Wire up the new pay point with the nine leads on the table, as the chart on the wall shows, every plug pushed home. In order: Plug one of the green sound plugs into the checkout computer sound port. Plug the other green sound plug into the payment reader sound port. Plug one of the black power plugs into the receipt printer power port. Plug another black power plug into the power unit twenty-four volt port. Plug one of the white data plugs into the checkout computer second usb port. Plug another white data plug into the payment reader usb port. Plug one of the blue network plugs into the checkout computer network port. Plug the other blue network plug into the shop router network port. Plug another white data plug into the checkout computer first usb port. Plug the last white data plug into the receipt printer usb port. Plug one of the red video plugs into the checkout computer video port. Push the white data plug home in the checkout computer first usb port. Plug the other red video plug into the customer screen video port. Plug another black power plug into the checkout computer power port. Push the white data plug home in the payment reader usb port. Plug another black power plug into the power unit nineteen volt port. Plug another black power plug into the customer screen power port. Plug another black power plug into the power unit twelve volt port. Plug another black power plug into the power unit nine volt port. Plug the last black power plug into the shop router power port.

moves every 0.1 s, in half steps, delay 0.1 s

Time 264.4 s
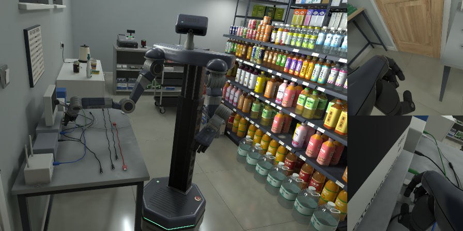C521 R344675614467594493472498596005t516534606i520561609m507546562r490544556l478542551e441635621 L540645514469594515546501589012t518472607i517433608m506457574r490460566l479461560e574649586

Rt502496501i501503500
Rt500495500i500504499
Rt500497500i501503500
hold
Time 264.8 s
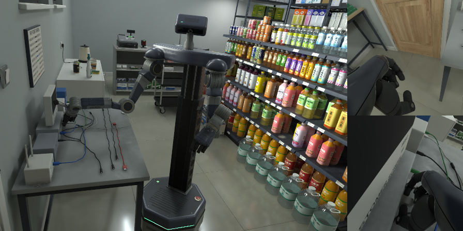C521 R343676613467594492471498596011t518529606i521565608m507546562r490544556l478542551e441634621 L540645514470594515546501589012t518472607i517433608m506457574r490460566l479461560e574649586

R503496502
R506486505i500501500
R513472507
R523466509i498500499m500499505r500498503l500498504
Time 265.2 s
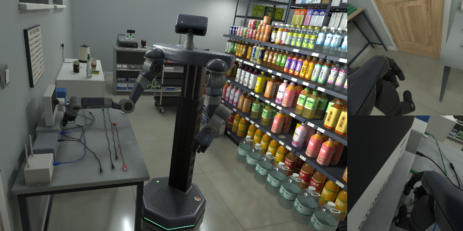C521 R343673614467594492471498596013t518528606i522566609m507546562r490544556l478542551e442635621 L540645514470594515546501589012t518472607i517433608m506457574r490460566l479461560e574649586

R532468511m500499506r500496505l500499503
R524478508i498500500m500498508r500498504l501498506
Ri498500500m500499507r500498504l501499503
Ri498500500r500498503l500500502
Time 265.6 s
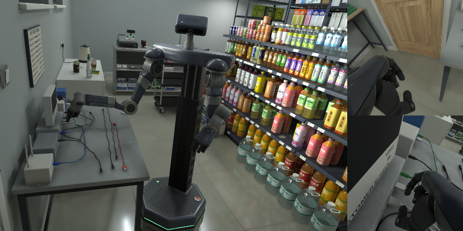C521 R348668615467594492471498596012t518528606i519566608m507544570r490541560l478540555e445637622 L540645514469594515546501589012t518472607i517433608m506457574r490460566l479461560e574649586

Rm500500503r500499503l500500502
Rr500500502
Rr500500502
R510492503500498500500r500500502l500500502
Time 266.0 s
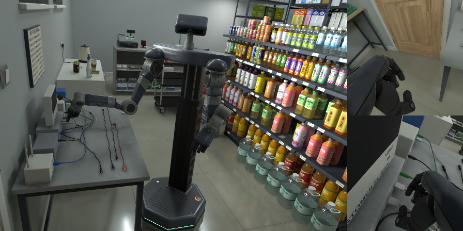C521 R348668615467594492471498596012t518528606i518566608m507543574r490539564l478539558e445637622 L540645514470594515546501589012t518472607i517433608m506457574r490460566l479461560e574649586

R528482505500494500500m500500501r500501501
R542478503500488500500r500501501
R544480497500478500500
R540484489500470500500
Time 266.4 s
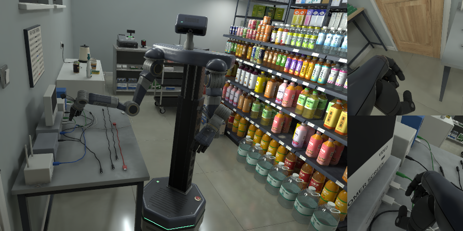C521 R354665615467594490465498594012t518528606i518566608m507543574r490540565l478540559e451641625 L540645514470594515546501589012t518472607i517433608m506457574r490460566l479461560e574649586

R537488482500466500500
R536488481500464500500
R536488484500464500500
R536488484498464499500
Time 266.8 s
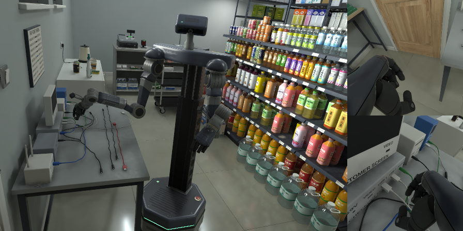C521 R362662611471594482442498581012t518528606i518566608m507543574r490540566l478540560e460646631 L540645514470594515546501589012t518472607i517433608m506457574r490460566l479461560e574649586

R536488481498464499500
R536488481500466500500
R534488483500466500500
R536488484500464500500
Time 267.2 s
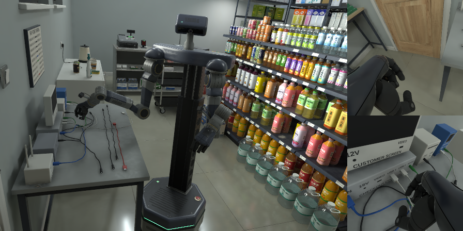C521 R370659607477594475422498563012t518528606i518566608m507543574r490540566l478540560e466648637 L540645514470594515546501589012t518472607i517433608m506457574r490460566l479461560e574649586

R536488484500464500500
R534488483498464499500
R534488483500464497500
R534488483501464498500
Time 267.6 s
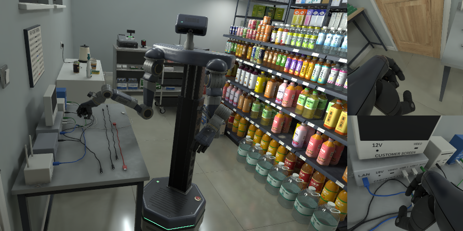C521 R378657602485594470408498539012t518528606i518566608m507543574r490540566l478540560e470650642 L540645514469594515546501589012t518472607i517433608m506457574r490460566l479461560e574649586

R536488481500464500500
R536488481498464499500
R534488483498462499500
R534488483500462500500
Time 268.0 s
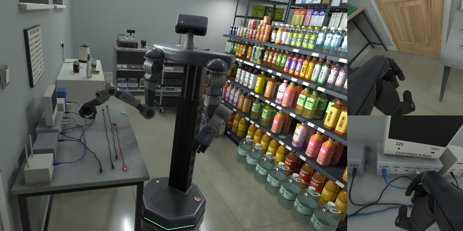C521 R386655598495594467401499512012t518528606i518566608m507543574r490540566l478540560e473650645 L540645514469594515546501589012t518472607i517433608m506457574r490460566l479461560e574649586

R534488483500464500500
R536488481498464499500
R534488480498462499500
R533488482500464500500
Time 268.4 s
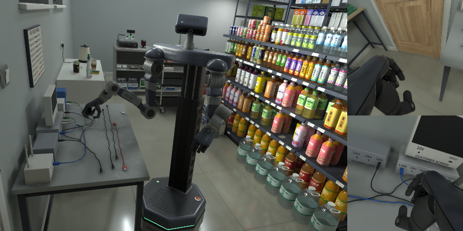C521 R394652593504594467401499484012t518528606i518566608m507543574r490540566l478540560e473650646 L540645514469594515546501589012t518472607i517433608m506457574r490460566l479461560e574649586

R534488483500464500500
R536488481498464499500
R534488480498466499500
R534488480501466498500
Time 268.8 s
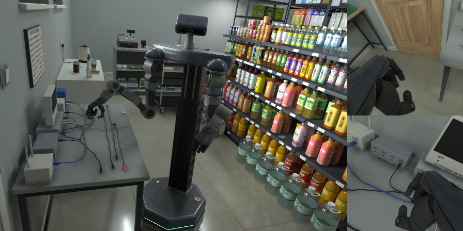C521 R402650589513594469409499458012t518528606i518566608m507543574r490540566l478540560e472650645 L540645514469594515546501589012t518472607i517433608m506457574r490460566l479461560e574649586

R536488481501464498500
R536488481498464499500
R534488480498464499500
R535488479500464500500
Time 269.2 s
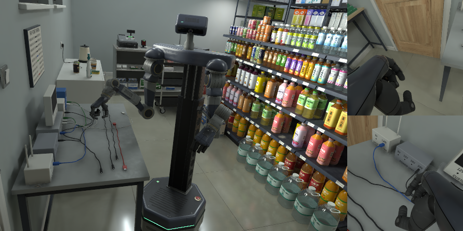C521 R410647585521594474424499435012t518528606i518566608m507543574r490540566l478540560e469650642 L540645514469594515546501589012t518472607i517433608m506457574r490460566l479461560e574649586

R535488479500464500500
R537488480498464499500
R536488481498464499500
R528490485501472498500
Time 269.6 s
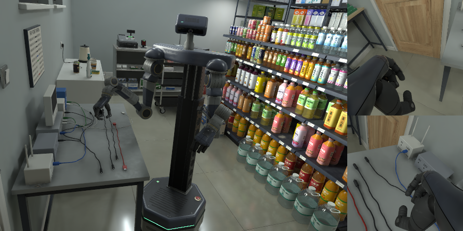C521 R418645580528594481445499417012t518528606i518566608m507543574r490540566l478540560e466649639 L540645514469594515546501589012t518472607i517433608m506457574r490460566l479461560e574649586

R515494493501486498500
hold
hold
hold
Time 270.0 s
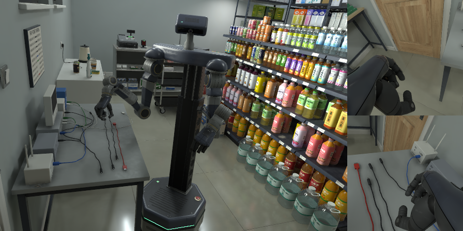C521 R421644578530594484453500412012t518528606i518566608m507543574r490540566l478540560e464648638 L540645514469594515546501589012t518472607i517433608m506457574r490460566l479461560e574649586

hold
hold
hold
R499500502
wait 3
R502498501 B500500499
B499499494
B499498487
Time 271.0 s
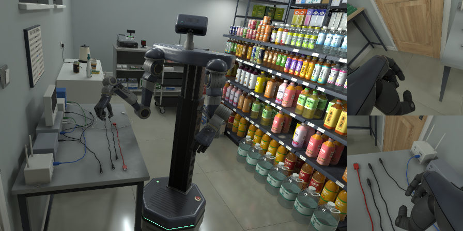C521 R421644579530594484453500412012t518528606i518566608m507543574r490540566l478540560e464648639 L540645514470594515546501589012t518472607i517433608m506457574r490460566l479461560e574649586

B498497480
B497496474
B496495467
B495494461
